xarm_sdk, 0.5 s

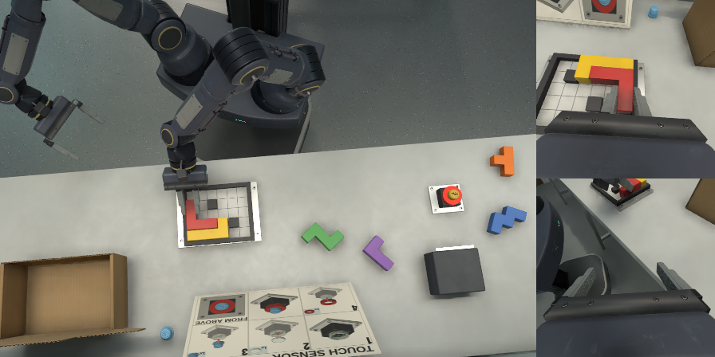R 407 -299 79, 15 75 -64, 98 -19 0, 110. L 494 34 45, 70 30 -65, 40 -92 0, 26. Base. Camera 639 308 1309, -23 -8 -97, -33 95 0
right.set_servo_cartesian([407.4, -298.5, 79.1, 179.9, -50.2, 79.1])
right.set_gripper_position(850)
left.set_servo_cartesian([494.2, 34.5, 44.8, -179.9, -49.5, 23.3])
left.set_gripper_position(203)
base.move(0.0, 0.0, 0.0)

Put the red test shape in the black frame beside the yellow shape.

left.set_servo_cartesian([494.3, 34.6, 43.3, -179.9, -49.5, 23.4])
left.set_gripper_position(288)
base.move(-0.1, 0.1, 0.0)
